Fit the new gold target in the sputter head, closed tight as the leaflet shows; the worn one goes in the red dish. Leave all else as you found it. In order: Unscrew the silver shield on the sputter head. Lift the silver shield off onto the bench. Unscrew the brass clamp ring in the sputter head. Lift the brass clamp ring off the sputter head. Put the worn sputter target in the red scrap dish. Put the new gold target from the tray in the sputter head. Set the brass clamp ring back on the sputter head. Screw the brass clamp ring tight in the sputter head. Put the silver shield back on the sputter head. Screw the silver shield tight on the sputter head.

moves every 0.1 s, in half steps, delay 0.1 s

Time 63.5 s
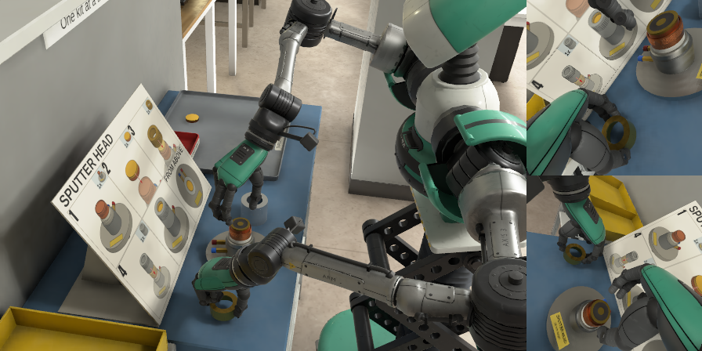C535 R491669456500600500425500433050t515514624i523579625m506579625r490540566l478539560e523609556 L485693418500600500584500447044t515482624i524424625m507424625r490457556l478458551e576627363

R500500502500500500500
hold
hold
R502516500t500503500i500499500m500499500 L500498500
R504530499t500508500i500497500m500497500r500500499l501500499
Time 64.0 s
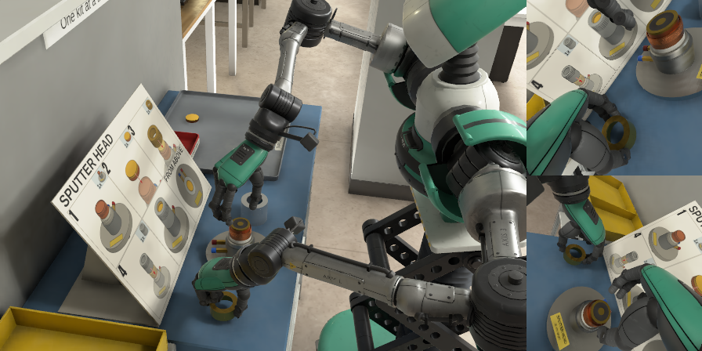C535 R491670456500600500425500433050t515514624i523579625m506579625r490540566l478539560e523610556 L485693419500600500585500447044t515482624i524424625m507424625r490457556l478458551e577627363

R504534499t500503500i500499500m500499500l501500500
R502524500t500507499i500496499m500497499r500500498l501500499
R502514500t500503500i500495500m500496500r500500501l500500501
R500508500t500508500i500491500m500490500r500500501
Rt500503501i500491501m500490501l500500501
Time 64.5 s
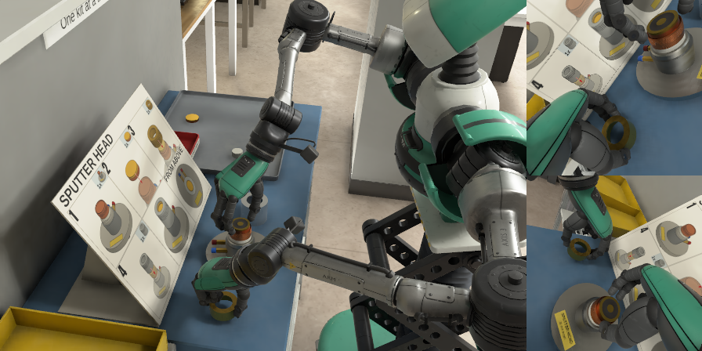C535 R492676456500600500425500433037t515522624i523574625m506574625r490540566l479539559e523612556 L485693419500600500585500447044t515482624i524424625m507424625r490457556l478458551e577627363

Rt500498500i500501500m500499500
Rt500505499i500499499m500500499r500500499l500500499
Rt500509498m500499499r500500497l500500498
Ri500496499m500497499l501500497
Rr500500497
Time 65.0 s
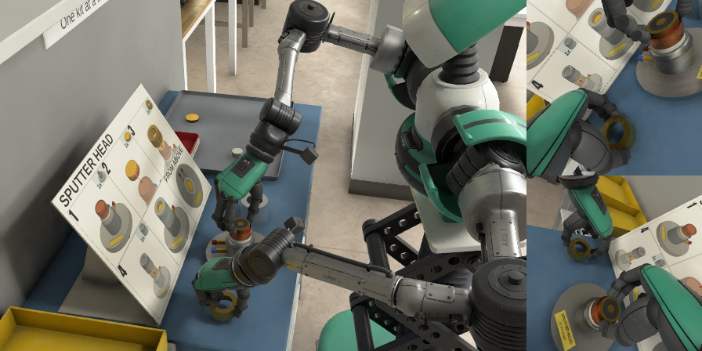C535 R491676456500600500425500433033t515523624i524572625m506572625r490540565l478539558e523612556 L485693419500600499585500447044t515482624i524424625m507424625r490457556l478458551e577627363

R500498500r500500497l501501498
R500490500t501506499r500501498
R501478504t501507499r500501498l500501499
R500462518500504500500
R499454541500512500500t501509498i499495499m500495498r500501498l500500498
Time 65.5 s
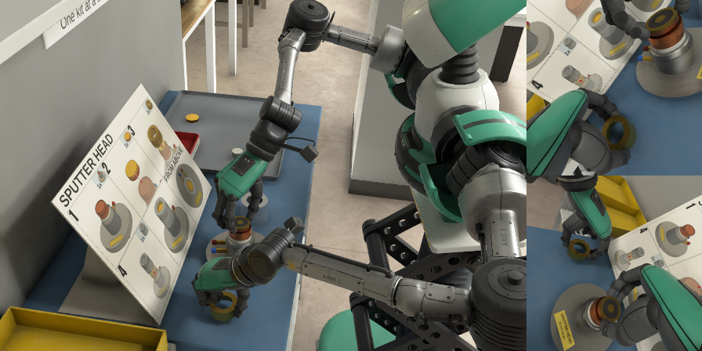C535 R491673457500600500425500434032t515524624i524571625m506571625r490541561l479540556e523610557 L485693419500600500585500447044t515482624i524424625m507424625r490457556l478458551e577627363

R496470573500520500500t501511497i499494499r500501498
R495494597500526500500
R495510612500530500500t501513497i499493499m500494499r500501498l500501498
R495512614500530498500
R495512614500530498500t501513497i499492498m500493498r499501498l500501498e540502579
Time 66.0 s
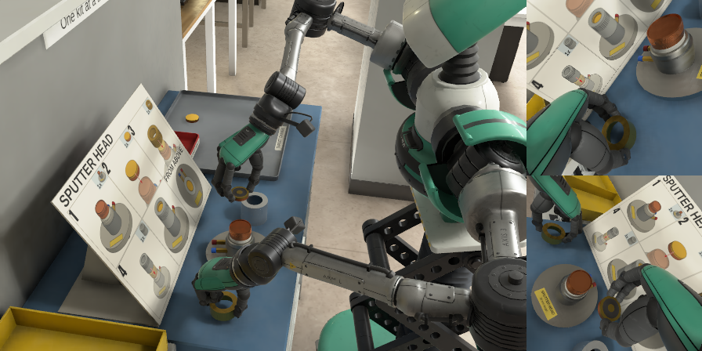C535 R490670478500600500413500450032t516524624i524571625m506571625r490542558l478541553e530609576 L485693419500600500585500447044t515482624i524424625m507424625r490457556l478458551e577627363

R493510612502530500500e543502572
R488510611502530500500e546504569
R482512611502530500500
R471510609500530500500
R462508605500528500500
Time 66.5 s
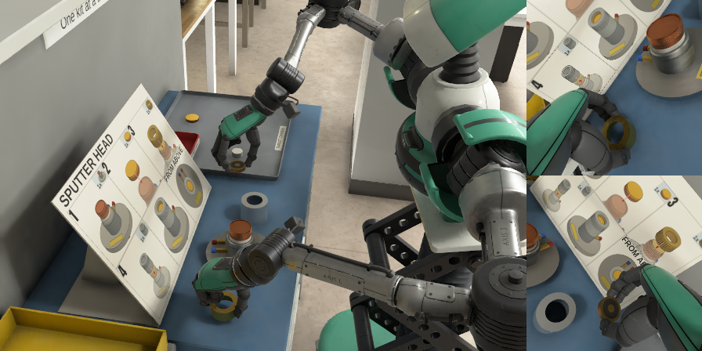C535 R486673507500600500403500475031t516524624i524571625m506570625r489543557l478541552e541611594 L485693419500600500585500447044t515482624i524424625m507424625r490457556l478458551e577627363

R451510599502526500500
R442508595502524500500
R432508587502520500500
R424506581500518500500e503504503
R419504576500518500500e492500494
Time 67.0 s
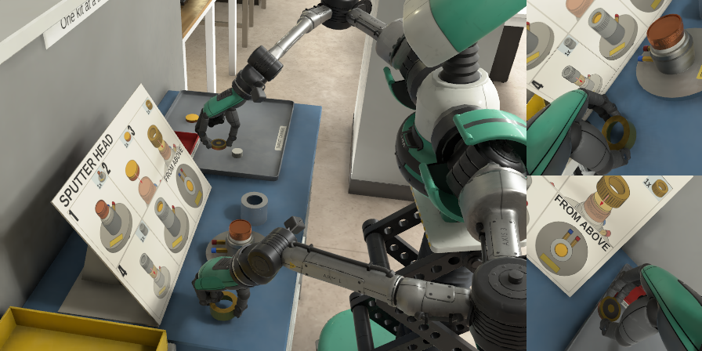C535 R471676531501600500400501496031t516524624i524571625m506570625r489543557l478541552e547615600 L485693419500600500585500447044t515482624i524424625m507424625r490457556l478458551e577627363

R416504572500516502500
R415512570500516502500
R418520566500516502500
R440536551500512502500
R465548528
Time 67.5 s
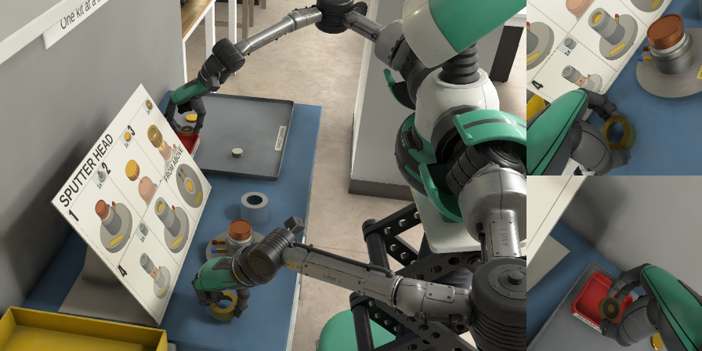C535 R449679549501600500401501511031t516524624i524571625m506570625r489543557l478541552e542618596 L485693419500600499585500447044t515482624i524424625m507424625r490457556l478458551e577627363

R486534511500502502500
R496512501
hold
hold
hold
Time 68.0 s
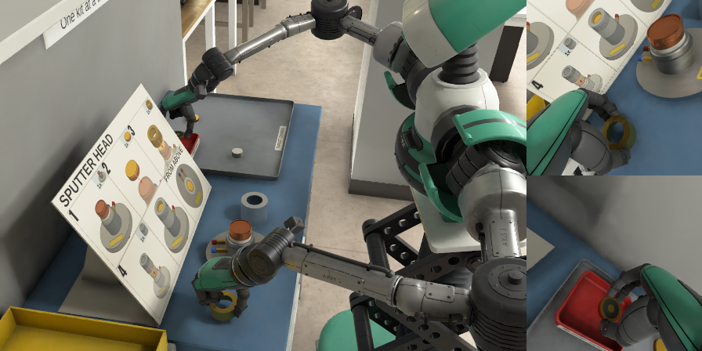C535 R446685551500600500401500512031t516524624i524571625m506570625r489543557l478541552e540619596 L485693419500600499585500447044t515482624i524424625m507424625r490457556l478458551e577627363

hold
R500516498
R499530494
R499538496502500500500
R498534498
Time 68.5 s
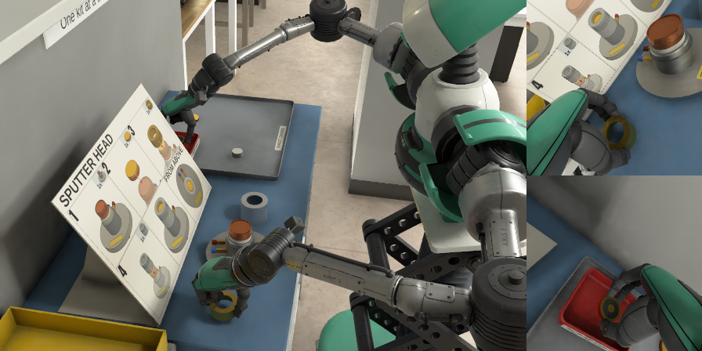C535 R446691551500600500401500513031t516524624i524571625m506570625r489543557l478541552e539621595 L485693419500600499585500447044t515482624i524424625m507424625r490457556l478458551e577627363

R500526500
R500514500
R502508500
R502508500
hold
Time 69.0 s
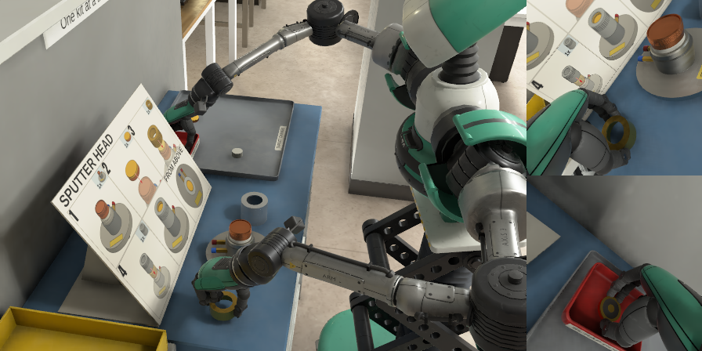C535 R446695551500600501401500513031t515524624i524571625m506570625r489543557l478541552e539623594 L485693419500600500585500447044t515482624i524424625m507424625r490457556l478458551e577627363

hold
R500502502500502500500t501510498i499495499m500495498r500500499
R500502500500504500500t500503500i500498500m500498500
R500500500500506500500t500499500i500501500m500501500r500500501
R500498500500506500500t500499500i500501500m500501500r500500501
R500492500t500498500i500502500m500502500
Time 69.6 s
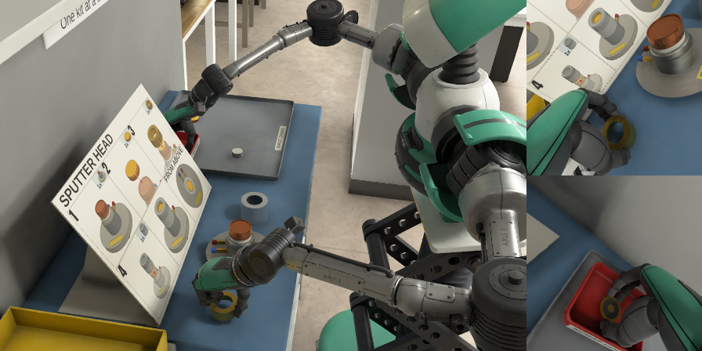C535 R446695551500600500401500516034t515523624i524572625m506572625r490543557l478541551e538623594 L485693419500600499585500447044t515482624i524424625m507424625r490457556l478458551e577627363

R500480500t500498500i500502500m500502500
R500460500500496500500t500498500e507480505
R501446506t500497500i500502500m500502500r500499502l500499501e510472506
R505448532500512500500t500492500i500506500m500506500r500498504l501497503
R508460564500530500500m500506500r500500504l501498505
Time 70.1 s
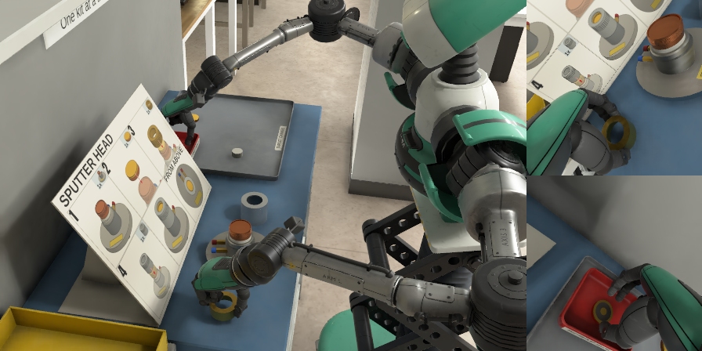C535 R446687552500600500401500515040t515520624i524575625m506575625r490542559l478541552e540619595 L485693419500600500585500447044t515482624i524424625m507424625r490457556l478458551e577627363

R512478588500544500500r500500504l500500504
R510490598500550500500r500501503l500500503
R513500602500554500500r500500502
R511500602500554500500r500500502l501500502
R511502602500554500500
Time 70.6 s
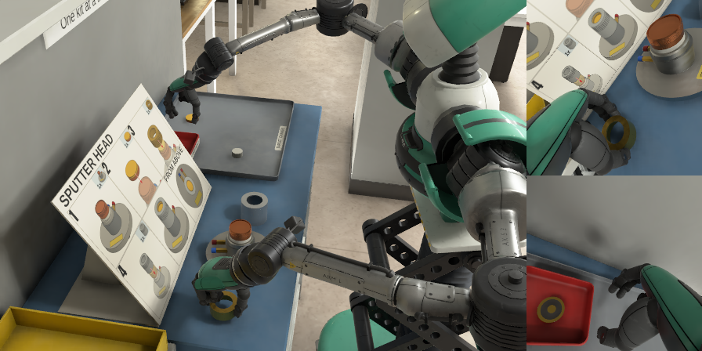C535 R448683575500600500416500554052t515513624i524580625m506580625r490542564l478539558e545619600 L485693419500600500585500447044t515482624i524424625m507424625r490457556l478458551e577627363

R511506596502552500500r500499501l500500502
R511518575502542500500l500500501
R507528550502528500500r500499501
R502522526502514500500r500499501
hold
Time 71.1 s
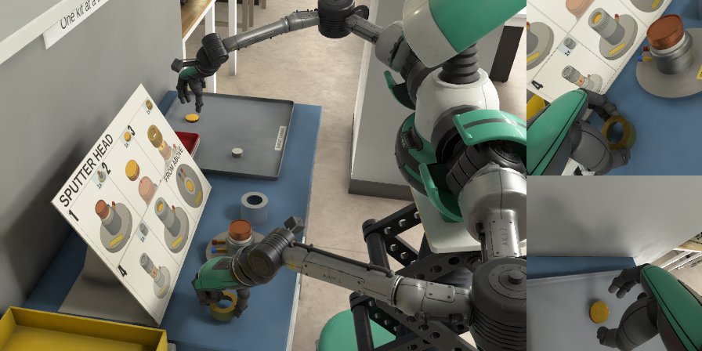C535 R450687594500600500441500580052t515513624i524580625m506580625r490541566l478539559e545621600 L485693419500600499585500447044t515482624i524424625m507424625r490457556l478458551e577627363

R500500500
hold
hold
hold
R500518498498500500500t500502500i499499500m500499500
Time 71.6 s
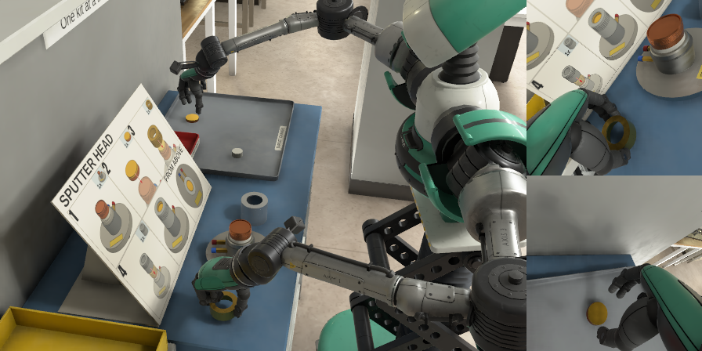C535 R450688595500600501441500581052t515513624i524580625m506580625r490540566l478539559e545621600 L485693419500600499585500447044t515482624i524424625m507424625r490457556l478458551e577627363

R499534496t500507500i499497500m500497500r500500499l500500499
R500540498t500502500i500499500m500499500r501500500l501500500e492506494
R500532498t500507499i500496500m500496499r500500499l501500499
R500522500500500502500t500498500i501500500m500499500r500500501l500500501
R502516500
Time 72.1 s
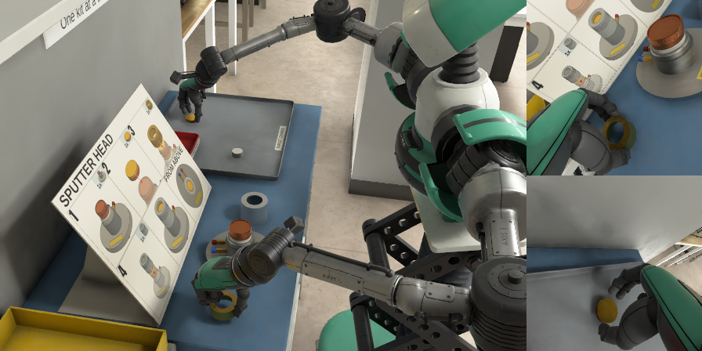C535 R450696594500600500441500581042t515519624i524577625m506576625r490540566l479539559e543623599 L485693419500600499585500447044t515482624i524424625m507424625r490457556l478458551e577627363

Ri500501500m500501500
Rm500501500
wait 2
Rt500504500i500495500m500495500
Rt500510500i500489500m500489500
Rt500507500i500492500m500492500
Ri500499500m500500499r500500499l501500499
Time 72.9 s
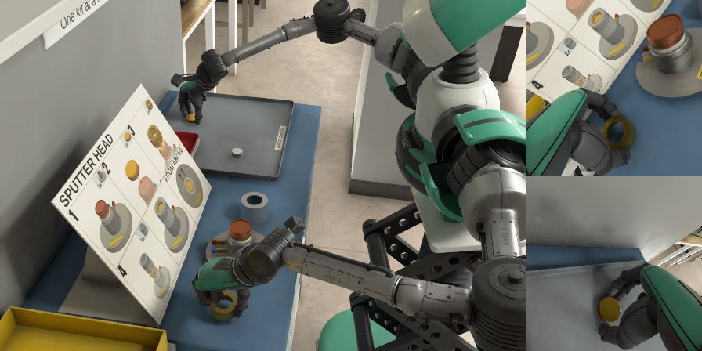C535 R450696594500600500441500581034t515522624i524571625m506571625r490540567l478539560e543623599 L485693419500600500585500447044t515482624i524424625m507424625r490457556l478458551e577627363

Rt501509498i499498499m500499498r500500497l501500497
R500504502t501515497i499495499m500495498
R500498502t501513497r500500497l501500497
R500488502t501513498i499493499m500494499r500500497l501500497
R500468502i499492498m500493498r500500497
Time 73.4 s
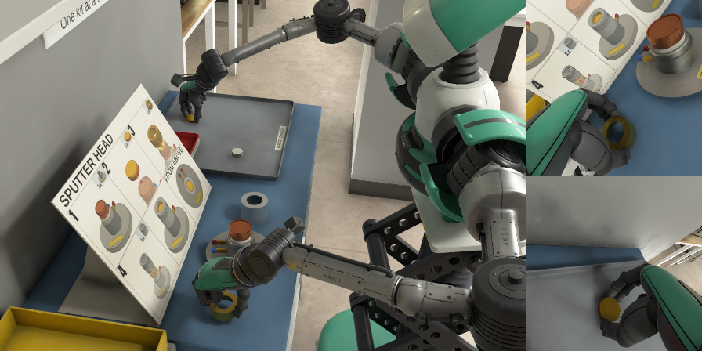C535 R450695594500600500441500581032t515524624i524571625m506571625r490540562l479539555e543623599 L485693419500600499585500447044t515482624i524424625m507424625r490457556l478458551e577627363

R502444498r500500497l500500498
R510430479500492500500t501513497r500500497l500500498
R525430449500482500500
R538446422500470500500i499494499m500494499r500501497l500501498
R544468406500464500500
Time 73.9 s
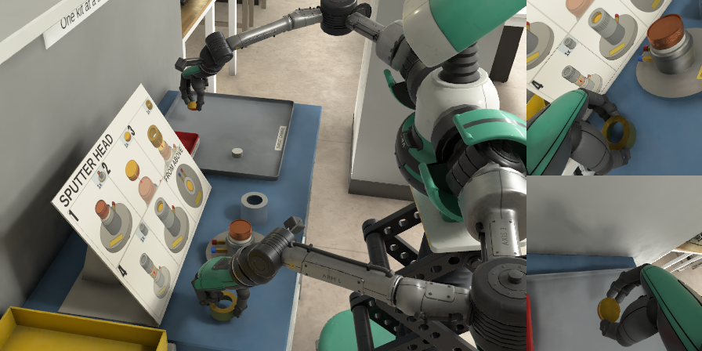C535 R454681585499600500432499574031t515524624i524570625m506570625r491540558l479539553e549618603 L485693419500600500585500447044t515482624i524424625m507424625r490457556l478458551e577627363

R549484399500462498500
R548490395500462498500
R550490392500460498500r499501499l500501499e510490506
R550490394500460498500e504488501
R550488394498460500500e500490498
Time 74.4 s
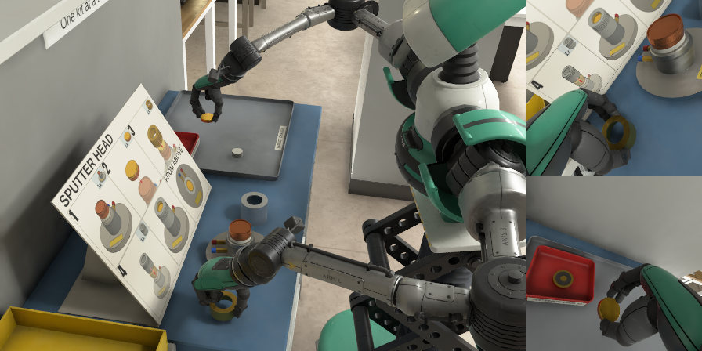C535 R468677556500600501410499543031t515524624i524570625m506570625r490541556l478541551e552616605 L485693419500600499585500447044t515482624i524424625m507424625r490457556l478458551e577627363

R546488393498460500500r500502499l500501500e494490493
R543488392500458498500e485490487
R539488391500458498500e477488481
R535488390500458498500e472488476
R530488389498458500500e466486467
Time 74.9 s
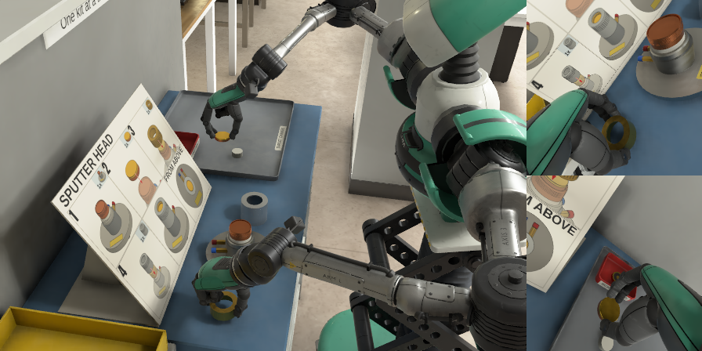C535 R478674531500600500401500511031t515524624i524570625m506570625r490543556l478542551e548613601 L485693419500600499585500447044t515482624i524424625m507424625r490457556l478458551e577627363

R526488388500456500500e463484463
R522486386500454500500e459484456
R518486387500454498500e458486452
R513486386498456500500e457490446
R511486385498456500500e458488440
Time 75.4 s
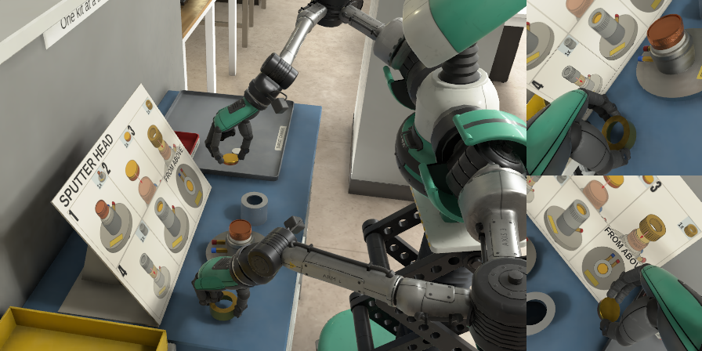C535 R484671502500600500404500472031t515524624i524570625m506570625r490543556l478542551e537609589 L485693419500600499585500447044t515482624i524424625m507424625r490457556l478458551e577627363

R511488385498454500500
R511488387500456500500
R513492386500460500500
R516498388498466500500
R518506389498474500500
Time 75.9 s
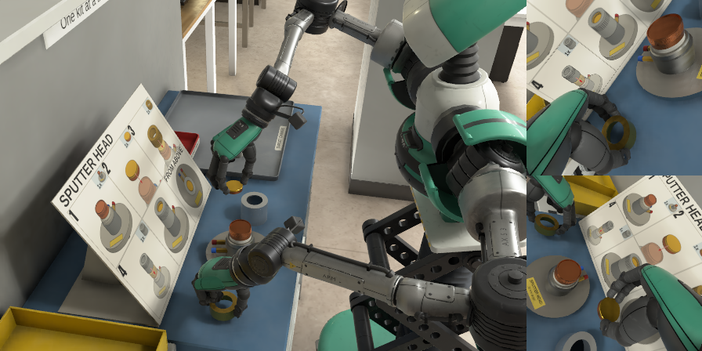C535 R488670470500600500422500437031t515524624i524570625m506570625r490543556l478542551e527608570 L485693419500600499585500447044t515482624i524424625m507424625r490457556l478458551e577627363

R519516403498484500500
R518516424
R512514452
R506506480
Lt503471493i497515497
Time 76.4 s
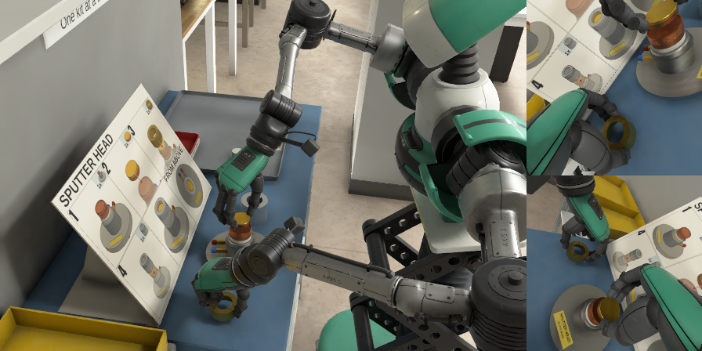C535 R492673455500600500426500433031t515524624i524570625m506570625r490543556l478542551e523611556 L485693419500600499585500447044t516482624i524424625m507424625r490457556l478458551e577627363

R500498502
hold
R500500500
R498506500502500500500
R498508500
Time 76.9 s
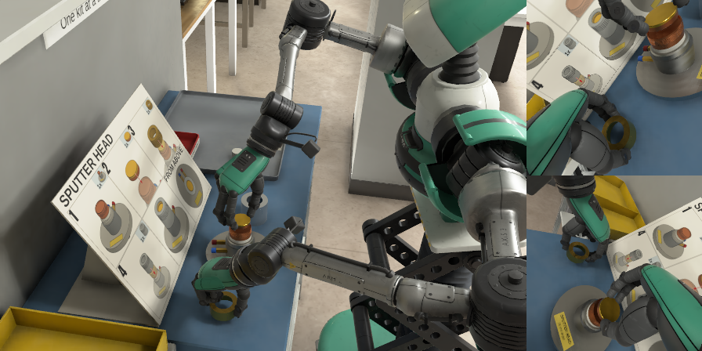C535 R491674456500600500425500433031t515524624i524570625m506570625r490543556l478542551e523611556 L485693419500600500585500447044t516483624i523424625m507424625r490457556l478458551e577627363

R500508500502500500500
R500506500
R502506500
R502504500
R502504500
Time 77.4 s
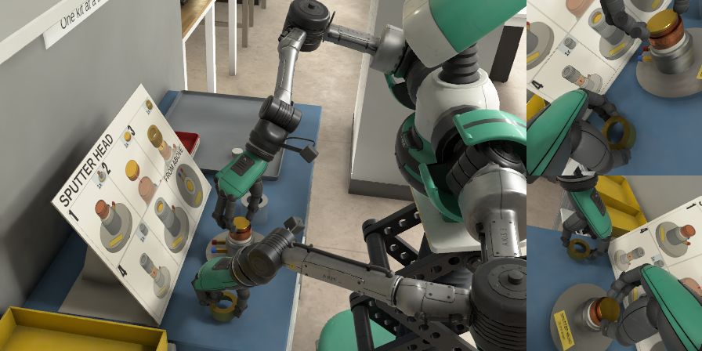C535 R491675456500600501425501433031t515524624i524570625m506570625r490543556l478542551e523611555 L485693419500600500585500447044t516483624i523424625m507424625r490457556l478458551e577627363

Lt501471492
R500502502
Rt500513497i500494499
hold
hold
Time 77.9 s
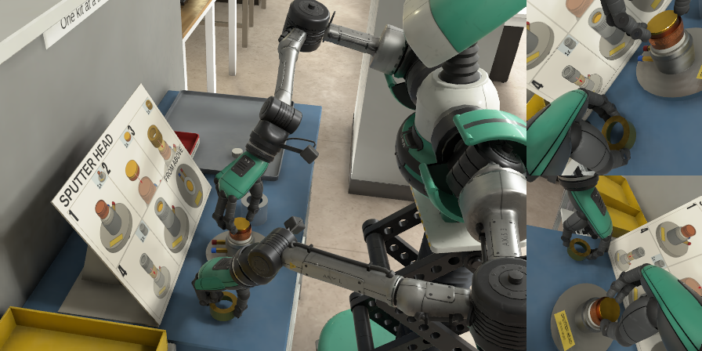C535 R491676456500600501425500433031t515524624i524570625m506570625r490543556l478542551e523612555 L485693419500600500585500447044t515482624i523424625m507424625r490457556l478458551e577627363

R500502500502502500500t500507499i499497499m500497499
R500502500502506500500t501500500i499500500m500499500
R500500500500508500500t500499500i500501500m500501500
R500498502500506500500t500499500i500502500m500502500
R500488502t500499500i500503500m500503500
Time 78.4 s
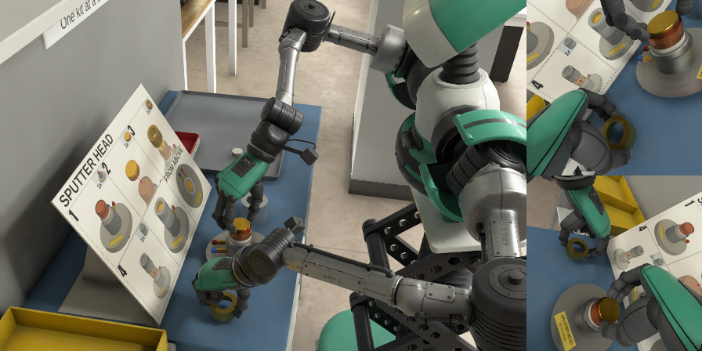C535 R491676456500600501423501436035t515522625i524572625m506572625r490543556l478542551e523611555 L485693419500600500585500447044t515482624i523424625m507424625r490457556l478458551e577627363

R500474502500500500500t500498500i500503500m500503500 L500494500
R500452510500496500500t500495500i500505500m500505500r500498504l501498502e509472514 L500474500
R502438526r500499504l500499503 L500450500
R501448559500502500500r500498507l501498506 L500422502500498500500
R500468592500510500500l500499504 L502406508500492500500
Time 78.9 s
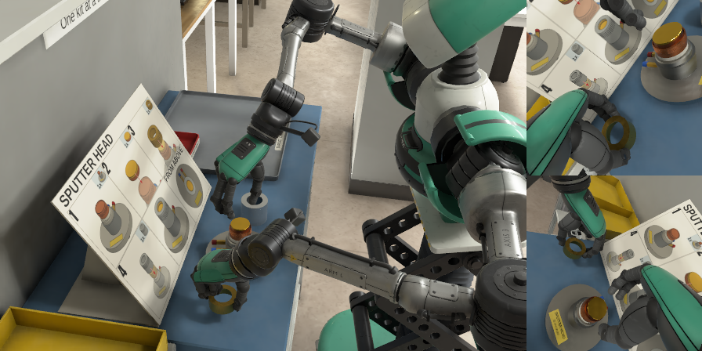C535 R491665461500600501423501436045t515517625i524577625m507577625r490541560l478540555e525606561 L485684418500600500585500447044t515482624i523424625m507424625r490457556l478458551e578627363

R500484611500516500500r500500503 L505410523500466500500
R501490615500516500500r500500502l500500502 L506428538500436500500
R500492611500516500500r500500502 L507458548500418500500
R500494607500516498500 L508484552500412500500e434458525
R500494607500516498500r500500502l501500501 L508500554500406500500e410446539
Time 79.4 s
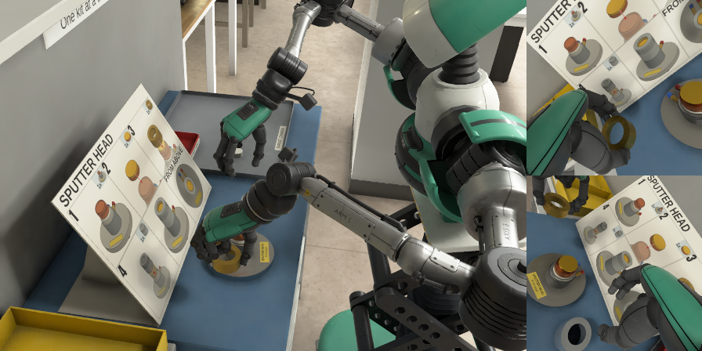C535 R491662489499600500415500447046t515517625i524577625m507577625r490541565l478539558e536606585 L487669427501600500600499498044t515482624i523424625m507424625r490457556l478458551e571621365

R498494609500516500500 L506504556500402500500e390440558
R499494613502516500500 L509506557498400500500e378442579
R499492613502516498500l500500501 L509504559498400500500e378450597
R501494613500518498500 L509506559498400498500e388464605
R500492611500518500500 L509506559500400498500e405462616
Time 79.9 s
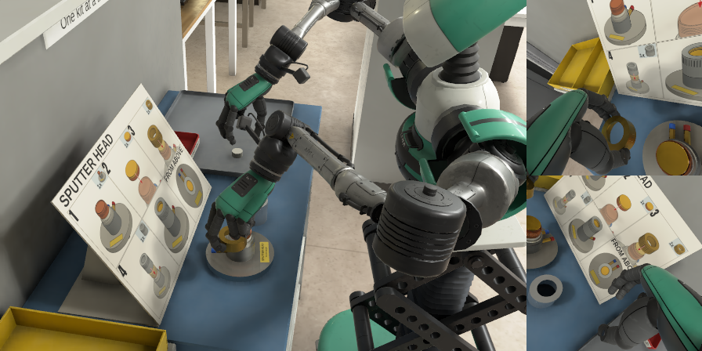C535 R490660518500600500408500460046t515517625i524577625m507577625r490541566l479539560e553611604 L489670441500600500565500576044t515482624i523424625m507424625r490457556l478458551e543608384

R500490611500516500500 L509506559500402498500e428442627
R500490611502516500500 L511502557500402498500e452428632
R503494604502514498500 L510504551500412498500e469444616
R500494592500514500500 L507500541500428500500e481466588
R501496557 L503502524500456500500e489486552
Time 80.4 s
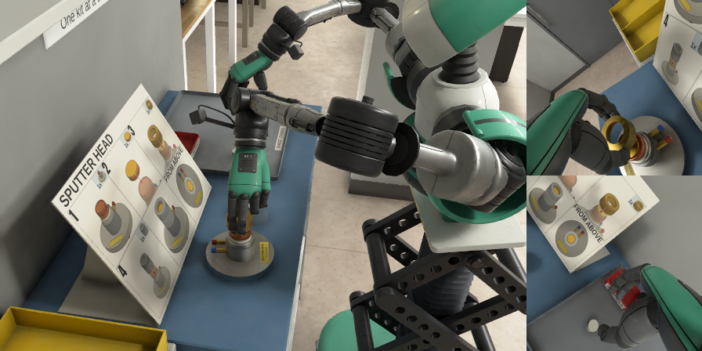C535 R490658545500600499404499473046t515517625i524577625m507577625r490541566l479539560e571619615 L491671455500600500491500600044t515482624i523424625m507424625r490457556l478458551e530595413

R501498522 L502502508500482500500
hold
hold
hold
hold
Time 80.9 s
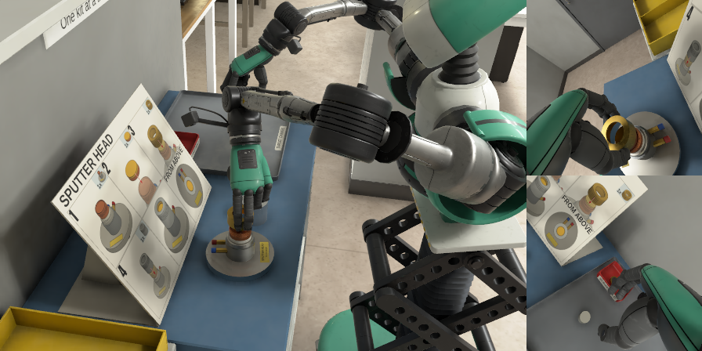C535 R490658548499600500403499474046t515517625i524577625m507577625r490541566l479539560e573620615 L491671456500600499483500599044t515482624i523424625m507424625r490457556l478458551e530595415

hold
L502498500
L502498500
hold
hold
L500500502
